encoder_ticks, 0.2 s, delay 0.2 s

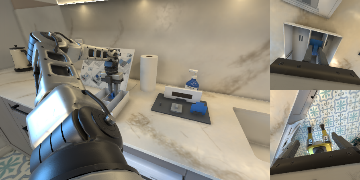R joints 124 19 -80 108 -52 98 -85, 278 -18 248, 0 0 -100, 0 -100 0, 110. L joints 40 116 -64 75 -65 76 -171, 190 691 62, 0 0 -100, 75 -66 0, 20. Torso joints 426. Head 68 27. Camera 75 85 388, 34 83 -45, 93 -38 0
3458,2268,1141,3281,1451,3167,1080,110,2499,3367,1319,2899,1312,2910,105,20,426,2820,2355

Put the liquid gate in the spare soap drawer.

3457,2269,1141,3281,1451,3167,1079,110,2473,3385,1404,2917,1307,2965,158,38,426,2820,2355
